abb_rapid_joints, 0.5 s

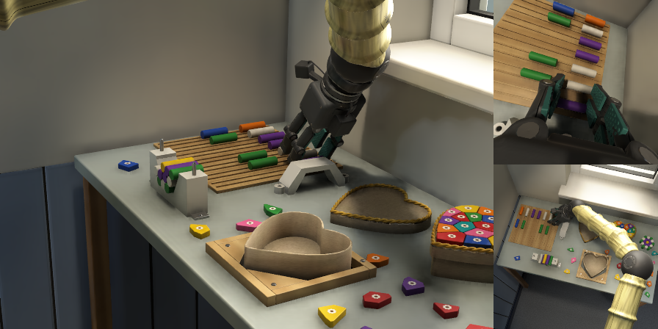R joints 106 30 41 73 -23 -35 113, 955 -169 836, 23 53 -82, 93 -38 2, 49. Torso joints 616. Camera -123 -899 1295, 73 58 -35, 63 -78 1
MoveAbsJ [106.3,29.9,41.2,73.2,-22.7,-35.1,113.1], vmax, fine, tool0;
g_MoveTo 49.3;
Set_torso [615.5];

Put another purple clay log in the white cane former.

MoveAbsJ [113.4,31.4,38.6,82.8,-24.5,-32.1,118.4], vmax, fine, tool0;
g_MoveTo 47.5;
